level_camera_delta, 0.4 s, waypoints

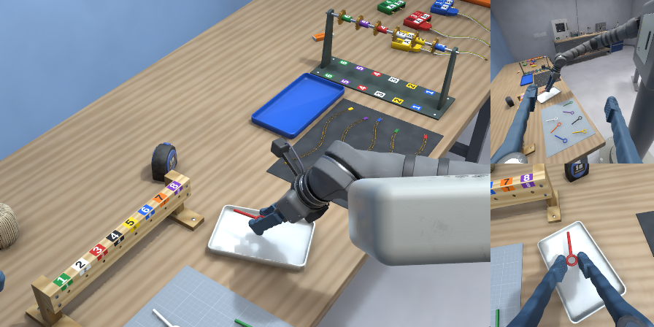R 33 859 851, -49 80 35, 58 0 81, 20. L -244 573 393, 81 21 55, 48 30 -82, 124. Camera 1722, 0 64 76, 100 0 0

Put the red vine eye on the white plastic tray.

R514507511499500499480 L500500500
